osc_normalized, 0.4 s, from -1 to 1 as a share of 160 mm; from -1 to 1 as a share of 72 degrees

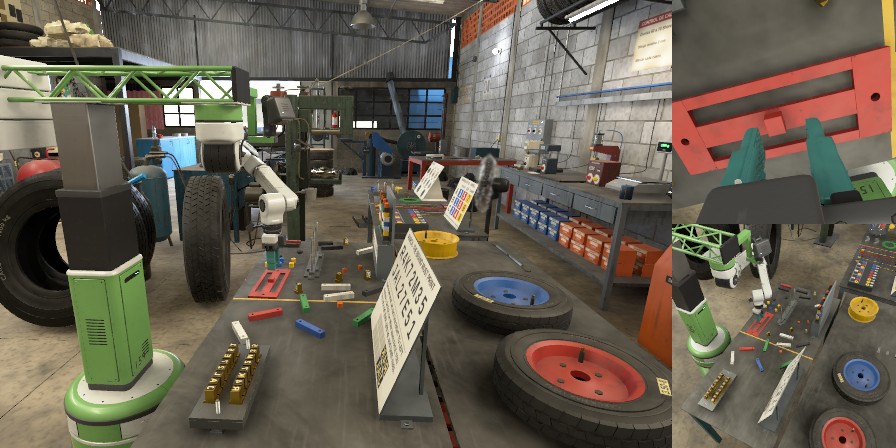R 456 119 81, 0 0 -100, -10 -100 0, 36. Base. Camera 749 -1230 588, -5 97 -25, 100 5 1

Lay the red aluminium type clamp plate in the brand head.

[-0.068, 0.084, -0.073, 0.005, 0.000, 0.043, 0.23, 0.000, 0.000, 0.000]
